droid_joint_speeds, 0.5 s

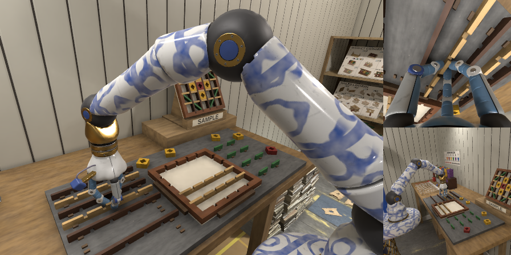R joints -38 44 -4 80 3 57 23, 508 317 38, 0 0 -100, 99 17 0, 9, tips 0 -16 147, 9 6 147, -9 6 148. Torso joints 519. Base. Camera 15 383 452, 78 -48 -39, -51 -86 4

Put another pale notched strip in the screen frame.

[0.01, -0.08, 0.00, -0.02, -0.01, 0.10, -0.01, 0.88, 0.000, 0.048, -0.029, -0.049, -0.028, -0.046, 0.050, -0.028, -0.047, 0.000, 0.000, 0.000, 0.000]
